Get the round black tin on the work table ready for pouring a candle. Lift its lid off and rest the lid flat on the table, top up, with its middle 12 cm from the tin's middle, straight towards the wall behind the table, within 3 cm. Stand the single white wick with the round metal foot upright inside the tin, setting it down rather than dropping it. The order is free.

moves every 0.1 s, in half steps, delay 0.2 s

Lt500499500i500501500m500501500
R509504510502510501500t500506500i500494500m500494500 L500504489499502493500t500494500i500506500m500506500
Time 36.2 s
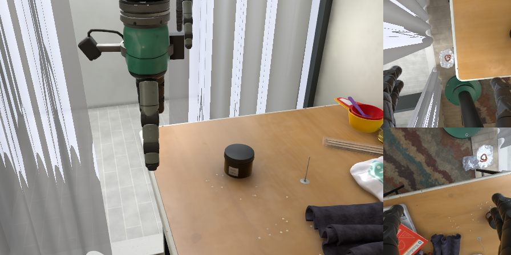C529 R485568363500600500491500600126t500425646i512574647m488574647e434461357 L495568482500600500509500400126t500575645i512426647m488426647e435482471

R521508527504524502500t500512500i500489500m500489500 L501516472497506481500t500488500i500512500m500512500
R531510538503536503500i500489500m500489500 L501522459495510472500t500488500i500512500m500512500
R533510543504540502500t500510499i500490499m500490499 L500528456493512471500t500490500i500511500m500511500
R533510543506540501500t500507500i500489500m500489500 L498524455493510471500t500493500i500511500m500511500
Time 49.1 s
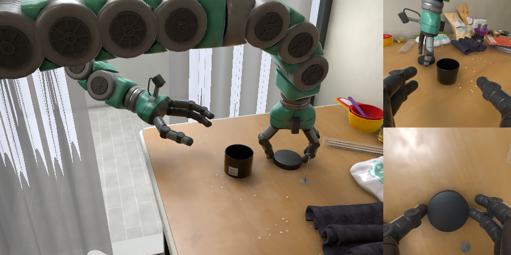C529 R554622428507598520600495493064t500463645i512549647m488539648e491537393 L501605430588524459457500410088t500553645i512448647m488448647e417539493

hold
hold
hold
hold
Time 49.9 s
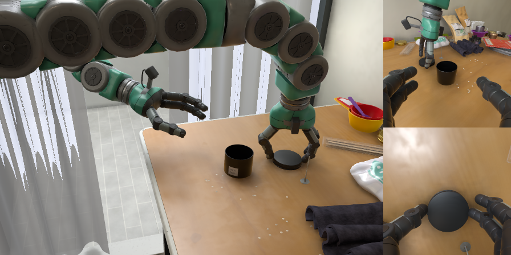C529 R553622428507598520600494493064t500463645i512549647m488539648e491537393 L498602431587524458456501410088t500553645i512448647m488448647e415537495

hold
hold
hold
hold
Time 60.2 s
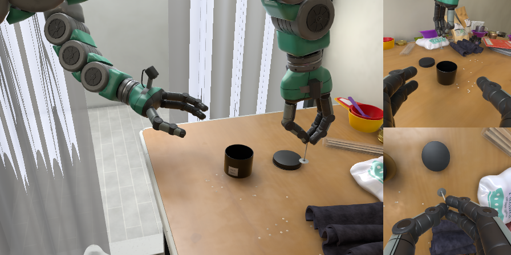C529 R556596408521598499596479516000t500493645i512506647m488504645e483512388 L498602431587524458456501410088t500553645i512448647m488448647e415537495

R403498531
R404500527
R412508526 L500500500
R441530520
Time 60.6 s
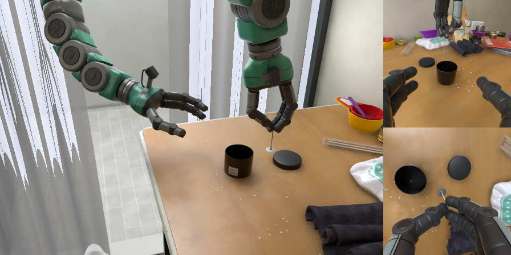C529 R537594413521598499596479516000t500493645i512505646m488504645e469499394 L498602431587524458456501410088t500553645i512448647m488448647e415537495

R471548511
R491560505
R497554501
R500540500
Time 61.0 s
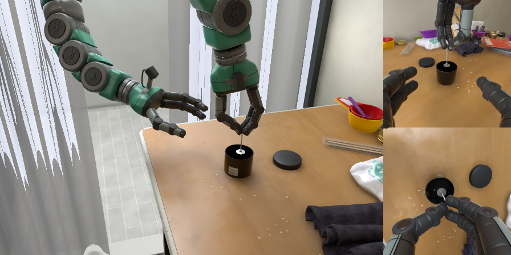C529 R525599417521598499597480516000t500493645i512505646m488504645e460496400 L498602431587524458456501410088t500553645i512448647m488448647e415537495

R502528501
R502516501
R500506500
hold
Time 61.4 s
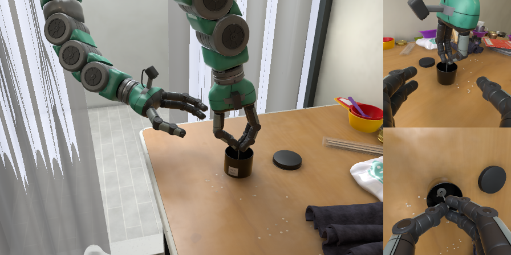C529 R524608417520598499597481516000t500493645i512505646m488504645e462502401 L498602431587524458456501410088t500553645i512448647m488448647e415537495

hold
hold
hold
hold
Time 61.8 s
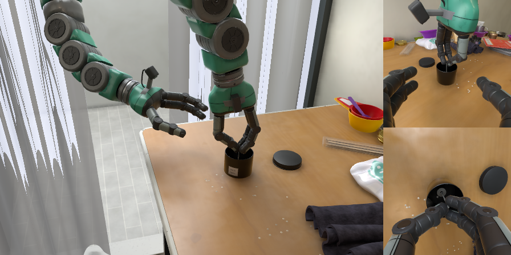C529 R524609417520598499597480516000t500493645i512505646m488504645e463502401 L498602431587524458456501410088t500553645i512448647m488448647e415537495

hold
Ri500497499
Rt500501500i500499500m500499500
Rt500499500i500501500m500501500
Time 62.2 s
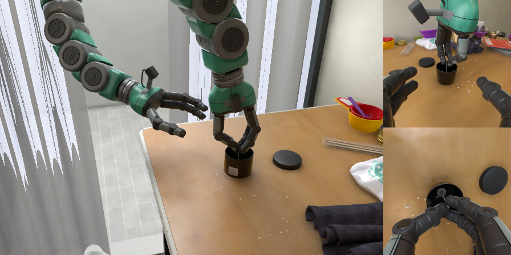C529 R524609417520598499597480516000t500493645i512505646m488504645e463502401 L498602431587524458456501410088t500553645i512448647m488448647e415537495

Rt500498500i500501500m500502500
Rt500498500i500502500m500503500
Rt500497500i500503500m500503500
Rt500494500i500507500m500507501
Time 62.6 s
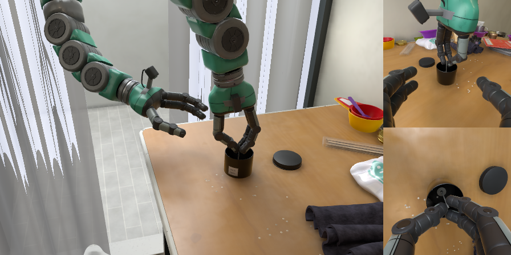C529 R524609417520598499597480516000t500492645i512507647m488504645e463502401 L498602431587524458456501410088t500553645i512448647m488448647e415537495

Rm500507501
Ri500505500m500507501
hold
R500498500t500499501
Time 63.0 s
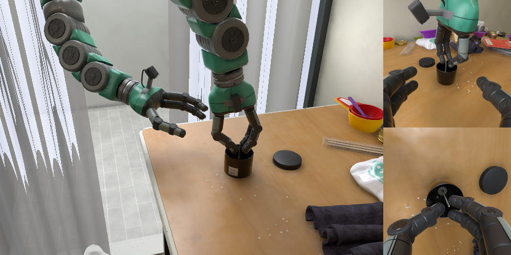C529 R524609417520598499597480516007t500487645i512512647m488510646e463502401 L498602431587524458456501410088t500553645i512448647m488448647e415537495

R500486500
R500472500t500499500
R500458500
R500454500
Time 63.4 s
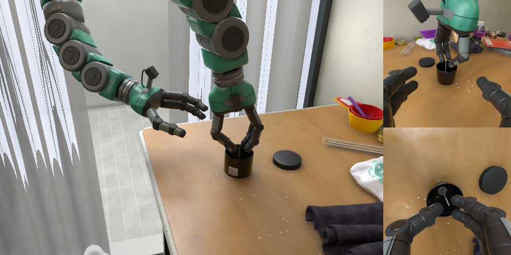C529 R524608417520598499597480516012t500485646i512514647m488514646e462502401 L498602431587524458456501410088t500553645i512448647m488448647e415537495

R500468500
hold
hold
hold
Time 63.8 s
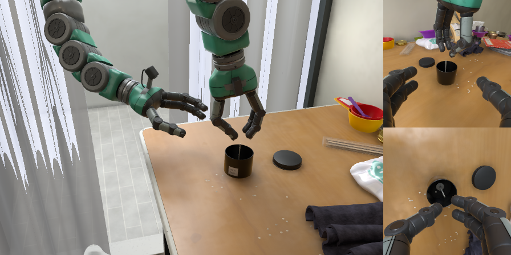C529 R524600417521598499597480517012t500484645i512514647m488514646e460497400 L498602431587524458456501410088t500553645i512448647m488448647e415537495

R493472497t500494500i500506500m500506500
R484442493t500489500i500512500m500512500
R470428489t500484500i500517500m500517500
R461434485t500486500i500515500m500515500
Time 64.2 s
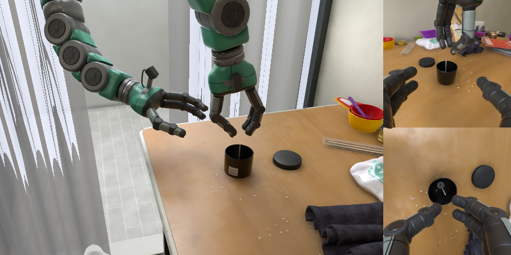C529 R523597416520598499597480516017t500482645i512516647m488516646e460495400 L498602431587524458456501410088t500553645i512448647m488448647e415537495

R461442485
R466456487
R479478493
R492490499
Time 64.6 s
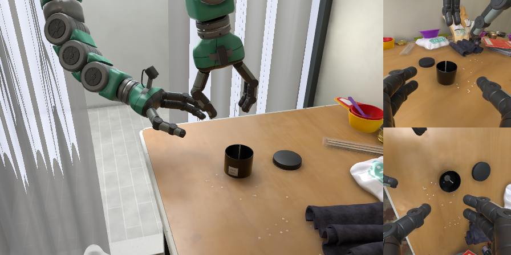C529 R517585414521598499596480516047t500467645i512531647m488531647e450483398 L498602431587524458456501410088t500553645i512448647m488448647e415537495

hold
hold
hold
hold
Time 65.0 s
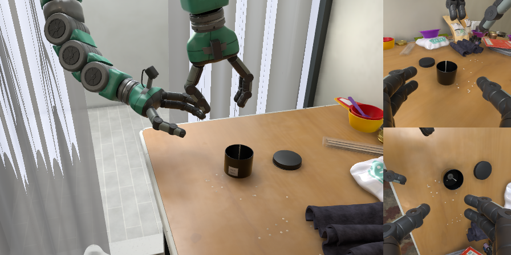C529 R514582413520598499597480516050t500466645i512533647m488533647e448481398 L498602431587524458456501410088t500553645i512448647m488448647e415537495

hold
hold
hold
hold
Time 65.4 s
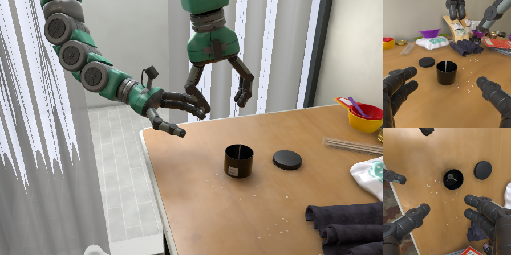C529 R514582413520598499597480516050t500466645i512533647m488533647e448481398 L498602431587524458456501410088t500553645i512448647m488448647e415537495

hold
hold
hold
hold
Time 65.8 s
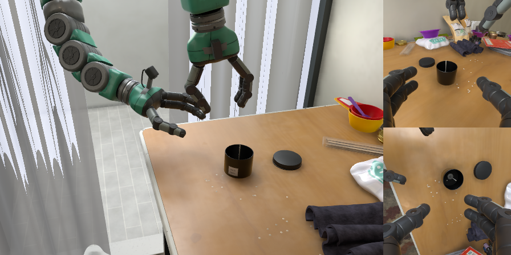C529 R514582413520598499597480516050t500466645i512533647m488533647e448481398 L498602431587524458456501410088t500553645i512448647m488448647e415537495

done
